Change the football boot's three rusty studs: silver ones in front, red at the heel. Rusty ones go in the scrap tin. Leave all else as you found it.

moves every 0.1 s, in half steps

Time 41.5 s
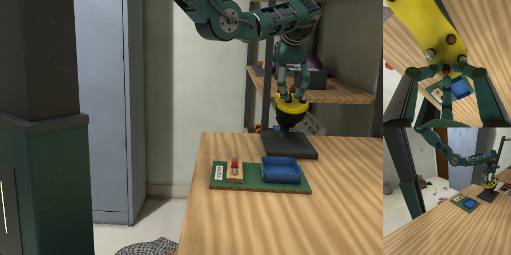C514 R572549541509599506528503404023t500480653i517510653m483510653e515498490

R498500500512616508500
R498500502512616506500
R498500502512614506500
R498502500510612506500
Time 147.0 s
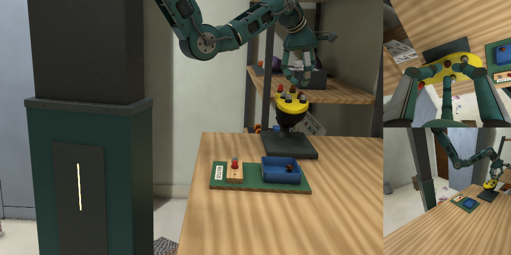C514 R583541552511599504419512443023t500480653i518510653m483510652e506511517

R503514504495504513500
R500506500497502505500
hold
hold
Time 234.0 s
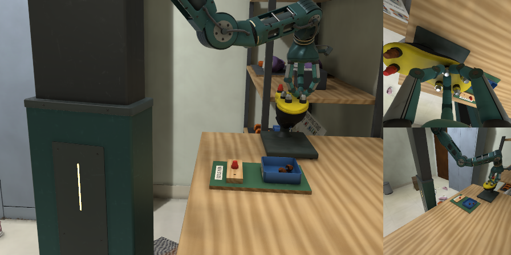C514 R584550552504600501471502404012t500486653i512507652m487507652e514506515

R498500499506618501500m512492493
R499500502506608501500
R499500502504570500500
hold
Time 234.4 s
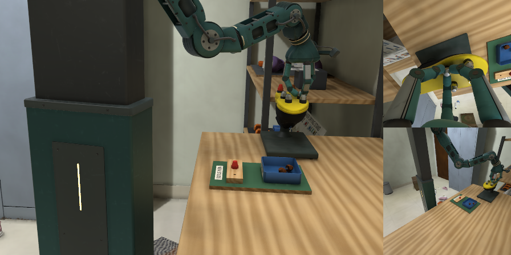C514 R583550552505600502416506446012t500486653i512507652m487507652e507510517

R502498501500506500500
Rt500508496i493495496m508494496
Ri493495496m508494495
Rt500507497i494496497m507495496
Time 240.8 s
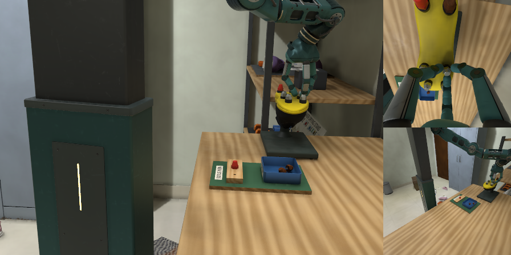C514 R584550552505600502587497450017t500483653i514508653m485509653e534480523

R498502499500504500500t500506500i495497500m505497500
R500502500500508500500t500502499i498499499m501499499
R501502498502544501500t500506497i493496496m506497497
R501502498504586502500t500509495i488493493m511494494
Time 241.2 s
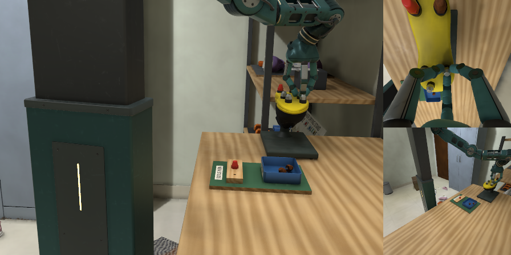C514 R584550552505600502575498434013t500485653i513507653m487508652e532484521

R499502497505610503500t500513493i486492491m514492491
R499500497505616503500m513492492
R500500500506616501500t500512494
R500500500506618501500
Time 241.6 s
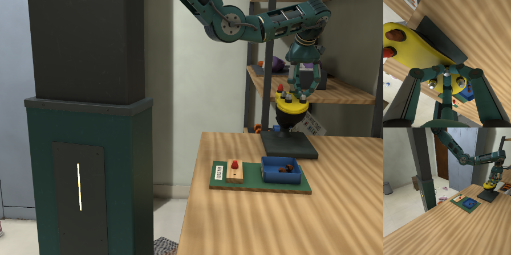C514 R584550552504600502504501400011t500485652i512507652m488507652e520500516

R498500499506618501500i487492493
R498500499505618503500
R500500500505616503500
R500500500504610500500
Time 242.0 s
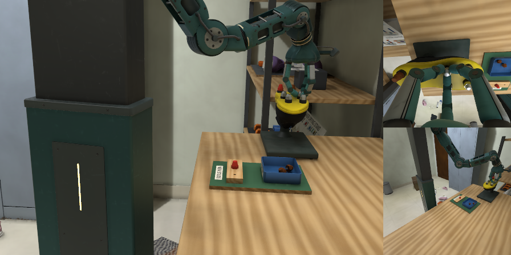C514 R583550552504600502429504429011t500485652i512507652m488507652e510509516

R500498500503576499500
hold
Rt500510495i490494494m511493494
R500498500500500500500t500508496i492495495m508494495
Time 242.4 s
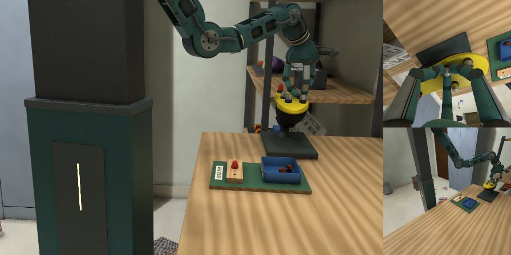C514 R583550552505600502415505448012t500485652i512507652m488507652e507510518

hold
hold
R500498500500498500500t500507497i493496497m507495497
Rt500503499i497498499m503498499
R500498500500496500500t500499500i501500500m499500500
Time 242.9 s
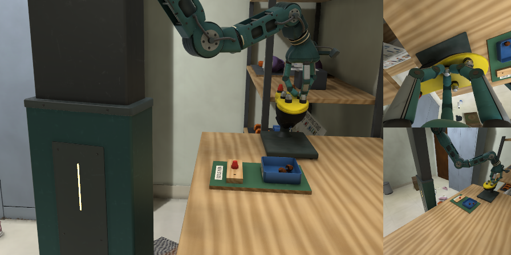C514 R583550552504600502415505447013t500485653i513507652m487508652e507510518

R500498500500490500500t500499500
R500500500498452499500t500498500i501501500m499501500
R498500499496412498500t500498500i502501500m498501500
R499500497495388497500t500497500i503502500m497502500
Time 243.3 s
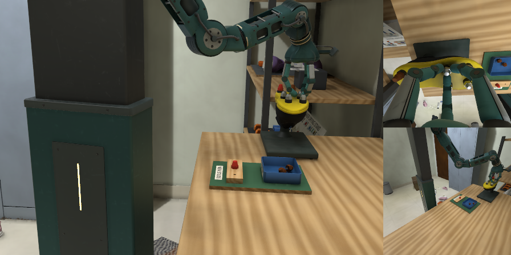C514 R583550552505600502444504417018t500482653i514508652m485509652e509509516

R501500498495384497500m498501500
R503500499496384498500
R502500501496384498500
R502498501496382498500t500499500m499500500
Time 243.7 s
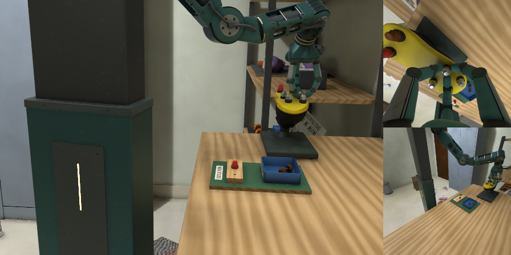C514 R583550552505600502522501402022t500481653i517510652m484509652e520501516

R501498503495384497500
R502498501495386497500
R500500500494394499500i501500500
R497500501496428500500
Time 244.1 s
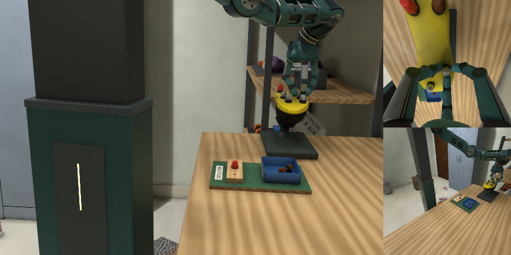C514 R584550552505600502583497445023t500480653i517510652m483510652e532485521

R497500501498468499500
R498502499500494500500
hold
hold
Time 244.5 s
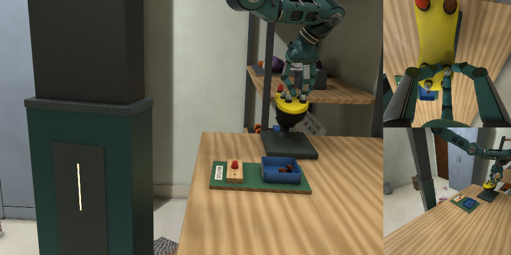C514 R583550552505600502587497451023t500480653i517510652m483510652e534480522

Rt500504499i498499500m502499500
R501500503500502500500t500506499i496498500m504498500
R499500502500504500500
R500500500500512500500t500505500i496497500m504498500
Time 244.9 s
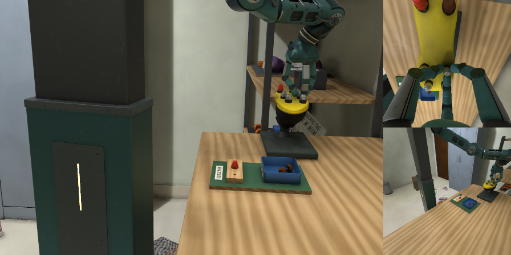C514 R583550552505600502586497449016t500484652i514508653m486508653e534481522

R501502498502548501500t500499500i496497500m504497500
R501502498504588502500t500501499i498499499m501499499
R500502500506610501500t500506497i495497497m506496497
R498500499506616501500t500511495i490494493m510494493
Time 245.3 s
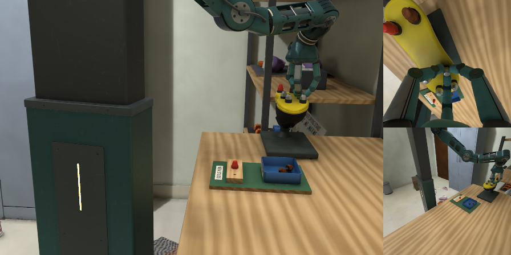C514 R584550552505600501541499409013t500484652i513507652m487507652e526493518

R498500499506616501500t500513494i488493492m513492492
R500500500505618503500i488493493
R500500500507618504500i489493494
R500500500506616501500m512492493
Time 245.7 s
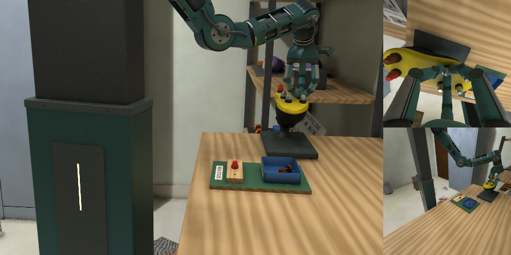C514 R583550552504600502461503408012t500485652i512507651m488507652e514506515

R500500500506616501500t500511495i489493494m512492493
R500498500504608500500
R502498501504570500500
R502498501503530499500
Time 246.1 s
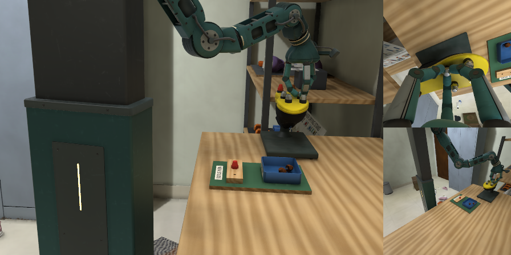C514 R583550552505600502415505447012t500485652i512507652m488507652e507510517

R502498501500506500500i489493494m512492493
Ri489493494m512492493
Ri490493494m512491493
Rt500508496i492494496m509493495
R500498500500498500500t500503499i497498499m503498499
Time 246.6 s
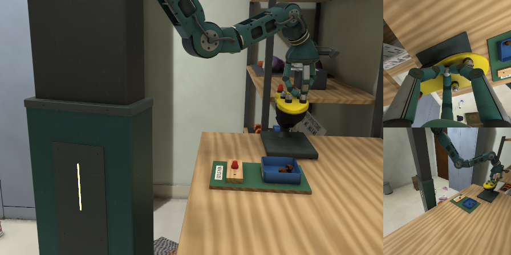C514 R583550552505600502414505448012t500485652i512507652m488507652e507510518

R500498500500496500500t500499500i501500500m499500500
Rt500499500
R500498500500488500500t500498499i502501499m499501499
R500500500497452501500t500498499m498501499
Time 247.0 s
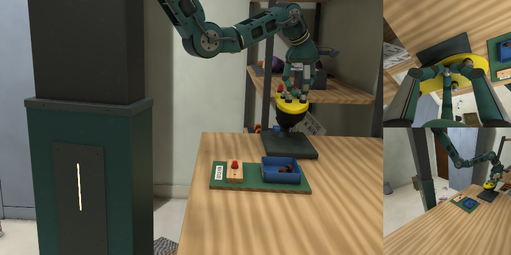C514 R583550552505600502417505445016t500484652i514508652m486508652e507510517

R500500500496412500500t500497500i503501500
R500500500495388497500m498501500
R501500498495384497500
R501500498495384497500t500499500m498501500
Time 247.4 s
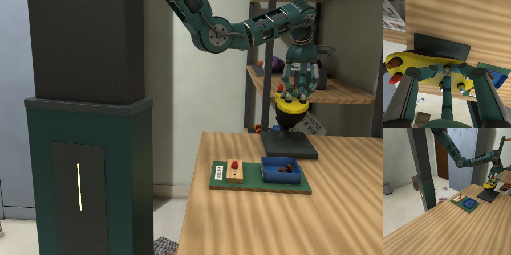C514 R583550552505600501471503404020t500481652i516509652m484509652e514506515

R502500501496382498500i501501500
R501500503496384498500
R502498501495384497500i501501501m499500501
R500498500495386497500
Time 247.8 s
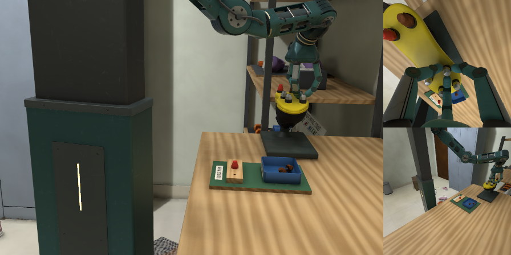C514 R584550552505600502551499414023t500480652i517510652m483510652e526494518

R500498500496392500500
R499500502497428501500
hold
R498502499500494500500
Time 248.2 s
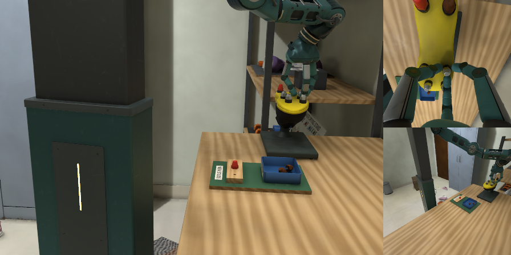C514 R584550552504600502587497450023t500480652i517510653m483510653e534480522

hold
hold
hold
hold
R499502502498502499500t500504501i495497500m505497500
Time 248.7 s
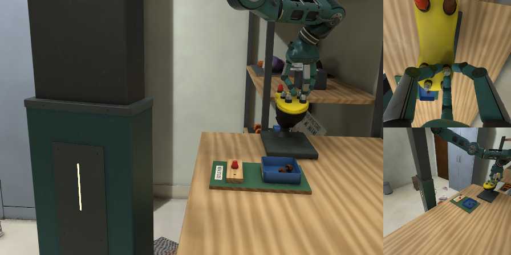C514 R584550552505600502587497451023t500480652i517510653m483510653e534480522

R497502501498504499500
R498500499500504500500t500505500i495497500
R500500500502510501500t500506500i495497500m505497500
R503500499502548501500t500506499i499499499m501499499
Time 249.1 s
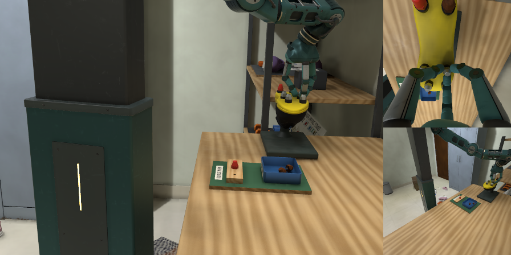C514 R583550552505600502585497447014t500485653i514508654m486508653e534481522

R501500498504588502500t500504498i494496497m506497497
R501502498506612501500t500508495i489494493m511494493
R501502498506618501500t500512493i484491491m515491491
R500500500506618501500i486492492
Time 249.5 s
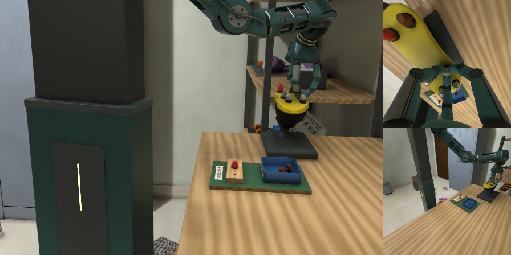C514 R583550552505600501531500405012t500485653i512507652m488507652e523497517

R500500500506616501500
R497500501506616501500m512493493
R497500501506616501500t500511495i489494494m510494495
R499500502506618501500t500512494i488493492m512493493
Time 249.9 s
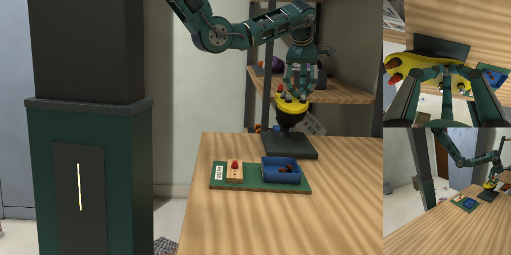C514 R583550552505600501452503412011t500485653i511507652m488507652e511508516

R499500502506610501500i488493493
R501500503504570500500m511493494
R502500501502528501500m512492494
R502498501500506500500
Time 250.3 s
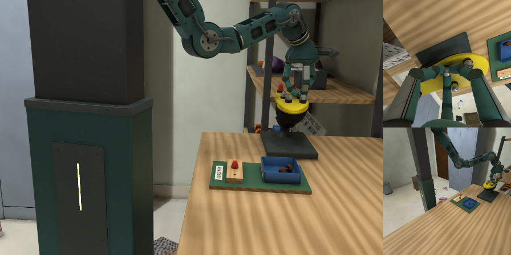C514 R583550552505600502415505448011t500485653i511507652m488507652e507510517

hold
hold
R502498501500498500500t500509496i491494495m509494495
R502498501500496500500t500503499i497498499m503498499
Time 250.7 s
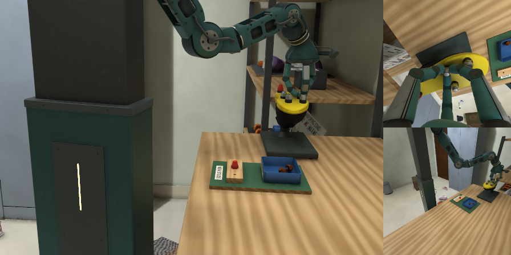C514 R583550552505600502415505448012t500485653i512507652m488507652e507510518

R502498501500496500500t500499500i501500500m499500500
R502498501500488500500t500499500m499501500
R500500500498452499500t500498499i501501499m499501499
R500500500494410499500t500497499i502501499m498501499
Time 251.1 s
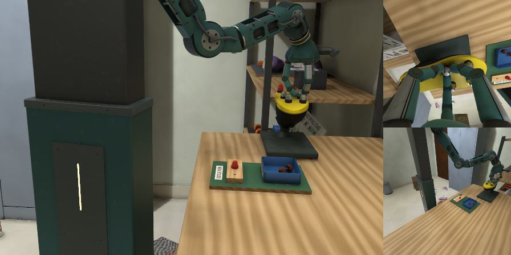C514 R583550552505600502428505430016t500483653i513508652m486508652e507510517

R500500500494388499500t500496500i503502500m497502500
R500500500496384498500i503502500
R500500500496384498500
R502500501495384497500
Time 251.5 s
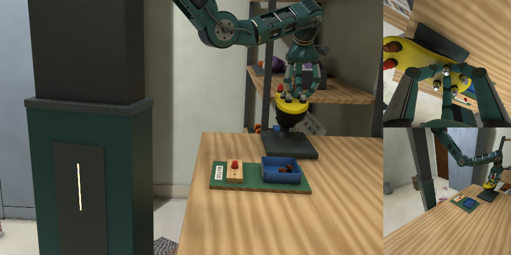C514 R583550552505600501502501400022t500480653i516509652m483510652e516504515

R502500501495382497500
R502500501496384498500
R502498501496386500500
R500498500494394499500i501500500
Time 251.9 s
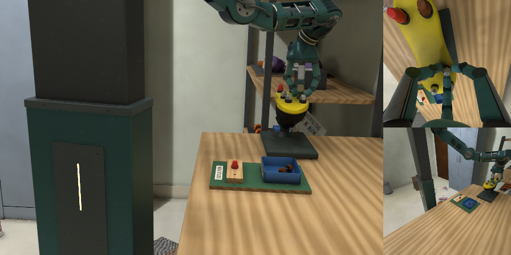C514 R584550552505600502574498432023t500480653i517510652m483510652e529489519

R497498501496428498500
hold
R498502499500494500500
R500500500
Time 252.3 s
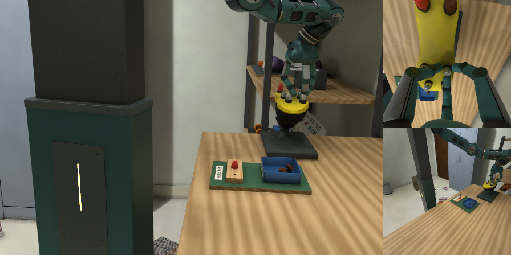C514 R583550552505600502587497451023t500479653i517510652m483510652e534481522

hold
Rt500503499i498499500m502499500
R500500500500502500500t500506499i496498500m504498500
R500500500500504500500t500506500
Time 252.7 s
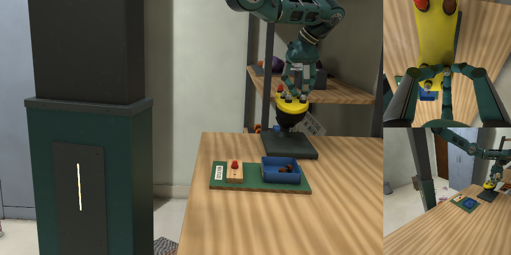C514 R583550552505600502587497450018t500483652i515509652m485509652e534481522

Ri496498500m504498500
R500500500500508500500t500499500i496498500m504498500
R501502498502542501500i496498500m501500500
R501502498504582502500t500505498i496498498m504497498
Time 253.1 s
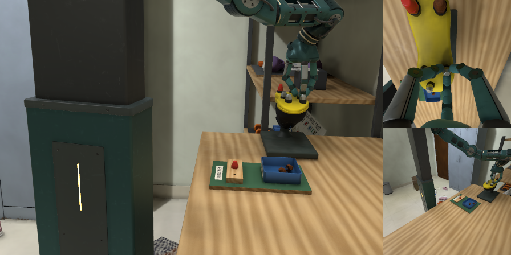C514 R584550552505600502575497434015t500483653i513507653m487508653e532484521

R498502499505606503500t500511496i492495495m509495494
R498502499505614503500t500514494i488493492m514492492
R498500499506616501500
R498500499506618501500
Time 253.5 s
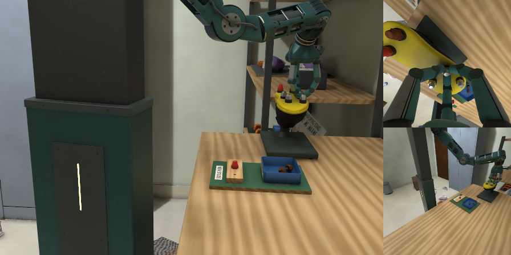C514 R584550552505600501505501400012t500485652i512507652m488507652e521500516

R500500500506616501500i489493493
R499500502505616503500m512492493
R499500502505616503500
R499500502506614501500
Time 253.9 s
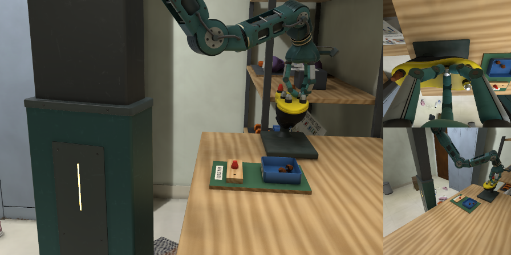C514 R583550552504600502431504428011t500485652i512507652m488507652e510509516

R501500503504580500500
R502500501503536499500i489493494m512492493
Ri489493494m512491493
Ri489493494m512491493
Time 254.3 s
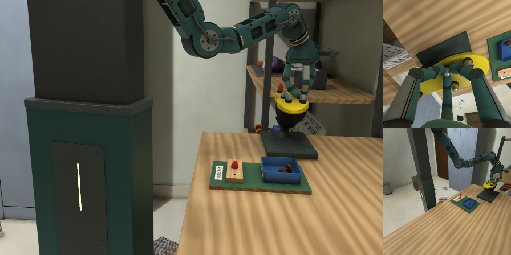C514 R583550552505600502414505449012t500485652i512507652m488507652e507510517

Rt500510496i491494495m510492494
Rt500504498i496497498m504497498
R502498501498496499500t500499500i501500500m499500500
Rt500499500
R500500500499492502500t500498500i502501500m499501500
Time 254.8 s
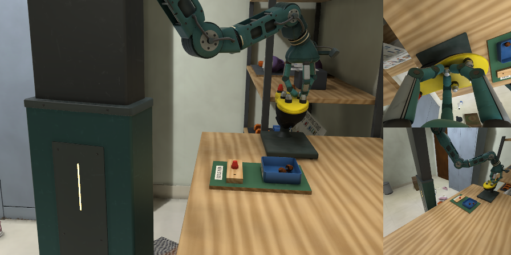C514 R584550552505600502415506447015t500484653i513508652m486508653e506510518

R500500500497460501500t500498500m499501500
R500500500496418500500t500497500i503502500m498501500
R500500500496390500500i502501500
R501500498496384498500i502501500m498501500
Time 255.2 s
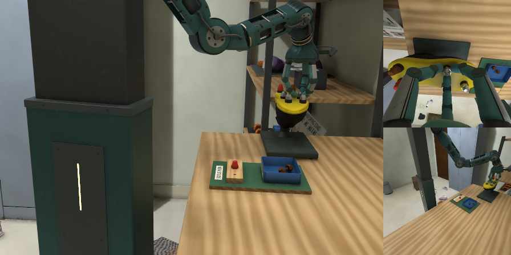C514 R583550552504600501458503409020t500481653i516509652m484509653e511508516

R501500498496384498500t500499500
R500500500495384497500
R502498501495384497500i501501501
R502498501496384498500
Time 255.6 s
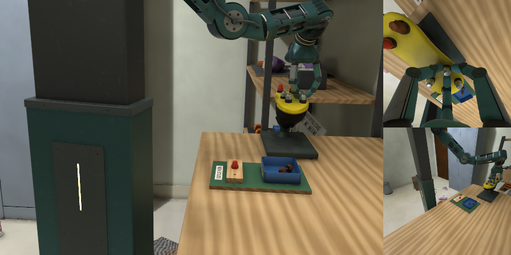C514 R583550552505600501538499407022t500480653i517510652m483510653e522498516

R502498501496386500500
R500500500494392499500
R499500502496420498500
R497500501498460499500m499501500
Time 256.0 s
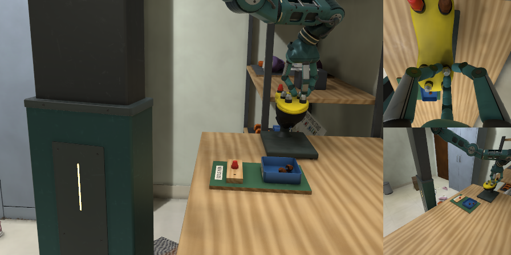C514 R584550552505600502586497449023t500480653i517510653m483510653e533482522

hold
hold
Rt500501500i498499500m501500500
Rt500506500i495497500m505497500
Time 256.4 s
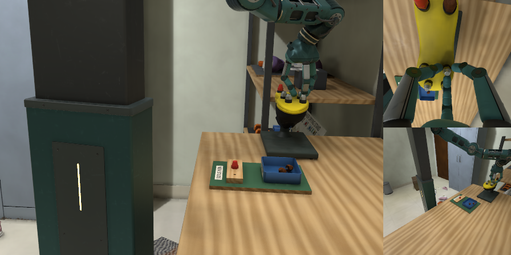C514 R583550552505600502587497450022t500481653i517510653m483510653e534481523

R500500500502502501500
R500502500502504501500t500506500i494497500m505497500
R500502500500512500500t500500499i494497499m505497499
R500502500502546501500t500504498i495497497m504498498
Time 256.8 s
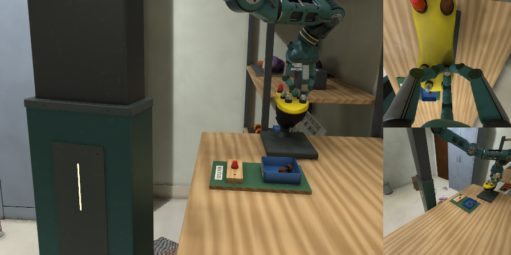C514 R584550552505600502583497445014t500484653i513507654m487508653e534481522

R501502498504584502500t500508496i491495494m509495495
R501502498505608503500t500513494i487492491m513492492
R500500500505616503500t500513494i486492492m514492492
R498500499506618501500m513492492
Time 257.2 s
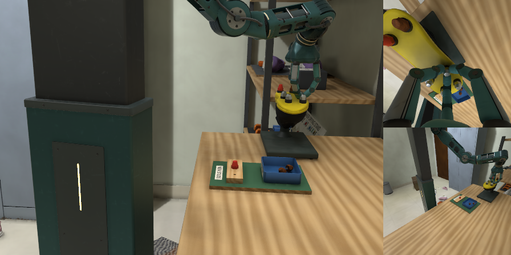C514 R584550552504600501524500403011t500485653i512507652m488507652e524497517

R498500499506616501500
R498500499506616501500m512493493
R500500500505616503500
R499500502505616503500
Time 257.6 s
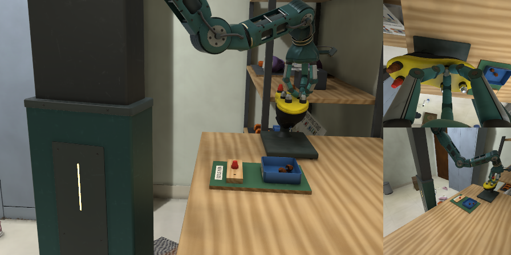C514 R583550552504600502445504416011t500485653i511507652m488507652e512507515

R499500502506612501500
R501500503504576500500
R502500501
R502500501500506500500
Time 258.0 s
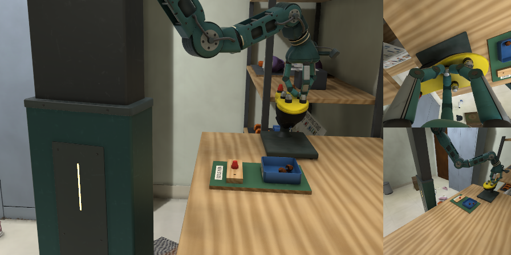C514 R583550552504600502415505448011t500485653i511507652m488507652e507510517

hold
Ri488492493m512491493
Rt500510495i490493494m510493494
Rt500504498i496497498m504497498
R502500501500496500500t500499500i501500500m499500500
Rt500499500
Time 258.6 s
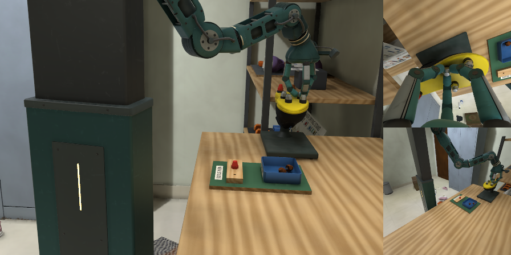C514 R583550552505600502415506447014t500484653i513507653m486508652e507510517

R500500500499490502500t500498500i501501500m499501500
R500500500497456501500t500498500i502501500m499501500
R500500500494414499500t500496500i503502500m497502500
R500500500495390497500
